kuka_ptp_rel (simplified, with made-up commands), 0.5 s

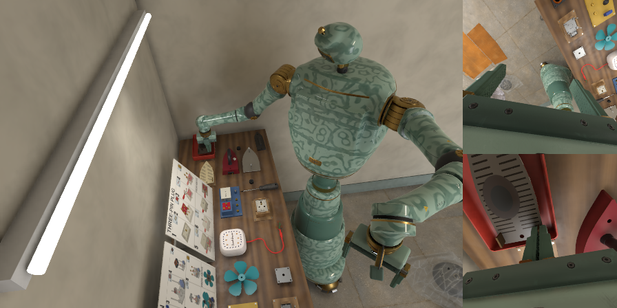R joints -6 36 42 61 62 -100 -64, 191 -663 906, -1 0 -100, -71 70 1, 2. L joints 105 43 -95 62 139 -122 62, 548 364 1314, 0 0 -100, 0 -100 0, 110. Torso joints 536. Base. Camera 969 378 2037, -50 -54 -68, -66 74 -11

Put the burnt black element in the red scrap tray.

R: PTP_REL {A1 2.96, A2 0.61, A3 -3.00, A4 -8.83, A5 -3.39, A6 8.57, A7 -5.38}
R: GRIP(0.0)
L: PTP_REL {A1 0.01, A2 0.05, A3 0.00, A4 0.07, A5 0.00, A6 0.00, A7 0.02}
